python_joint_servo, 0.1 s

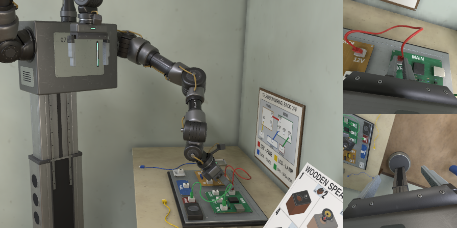R joints 151 14 -118 124 -46 42 -158, 372 -102 544, 0 0 -100, 0 -100 0, 110. L joints 70 19 -122 64 -62 -45 21, 607 369 66, 41 57 -71, 81 -59 0, 15. Torso joints 925. Base. Camera 1452 -747 640, -71 67 -21, 68 73 2
right.servo_j([2.629, 0.246, -2.064, 2.168, -0.803, 0.739, -2.754])
right.gripper.move(0.110)
left.servo_j([1.214, 0.324, -2.125, 1.126, -1.083, -0.792, 0.364])
left.gripper.move(0.015)
torso.move(0.925)
base.move(0.000, 0.000, 0.000)

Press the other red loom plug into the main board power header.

right.servo_j([2.626, 0.242, -2.067, 2.160, -0.805, 0.742, -2.760])
left.servo_j([1.202, 0.317, -2.131, 1.093, -1.050, -0.771, 0.335])
left.gripper.move(0.000)
